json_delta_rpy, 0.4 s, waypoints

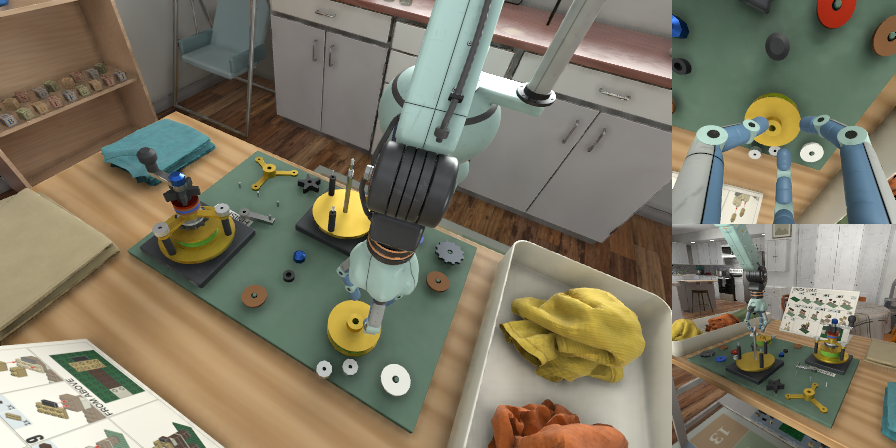R 564 95 90, 0 0 -100, 14 99 0, 41, tips 0 -29 146, 25 14 146, -25 14 146. Base. Camera 821 136 553, -60 -27 -75, -49 87 8

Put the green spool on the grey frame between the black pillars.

{"arm": {"position": {"x": 18.0, "y": -11.7, "z": 2.3}, "rotation": {"roll": 0.0, "pitch": 0.1, "yaw": 0.0}, "thumb": {"thumb_x": 0.0, "thumb_y": -0.1, "thumb_z": 0.0}, "index": {"index_x": 0.1, "index_y": 0.0, "index_z": 0.0}, "middle": {"middle_x": -0.1, "middle_y": 0.0, "middle_z": -0.1}}, "base": {"forward": -0.2, "left": -0.3, "turn_left": 0.0}}
